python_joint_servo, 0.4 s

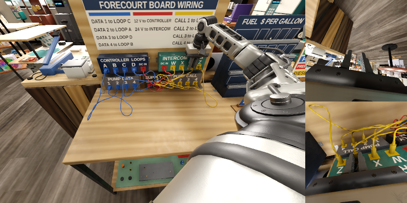R joints 52 77 -32 71 71 -96 22, 422 -611 185, 16 -11 -98, 57 82 1, 13. L joints 69 84 -55 129 68 -74 47, 444 330 242, 65 0 -76, 0 100 0, 27. Torso joints 443. Base. Head -40 43. Camera 103 -52 472, 56 -47 -68, -64 -77 0
right.servo_j([0.908, 1.341, -0.561, 1.231, 1.239, -1.674, 0.378])
right.gripper.move(0.013)
left.servo_j([1.197, 1.460, -0.963, 2.256, 1.189, -1.283, 0.816])
left.gripper.move(0.027)
torso.move(0.443)
base.move(0.000, 0.000, 0.000)
head.move(-0.696, 0.751)

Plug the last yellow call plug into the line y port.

right.servo_j([0.928, 1.313, -0.564, 1.189, 1.198, -1.652, 0.359])
right.gripper.move(0.000)
left.servo_j([1.199, 1.445, -0.963, 2.251, 1.183, -1.295, 0.819])
head.move(-0.694, 0.751)
